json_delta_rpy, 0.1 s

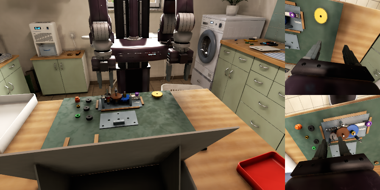R 339 -177 117, 0 -1 -100, -1 100 -1, 37. L 381 133 147, 0 -2 -100, 1 100 -2, 70. Base. Camera 1026 -135 444, -86 15 -49, 17 99 1

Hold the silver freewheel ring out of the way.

{"right": {"position": {"x": 0.0, "y": 0.0, "z": -1.7}}}
